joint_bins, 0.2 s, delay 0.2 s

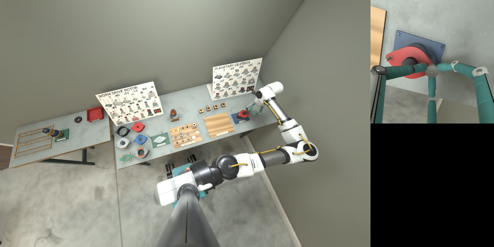R joints 96 103 -92 106 89 -90 108, 342 -676 98, 0 0 -100, -28 -96 0, 20, tips 0 -17 197, 14 8 198, -14 8 198. Torso joints 312. Base. Camera 84 -32 1011, 34 -11 -93, -33 -94 -1

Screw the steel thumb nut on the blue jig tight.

125 128 131 128 129 129 153 8 128 128 128 127 128 128 128 128 128 128 128 128 128
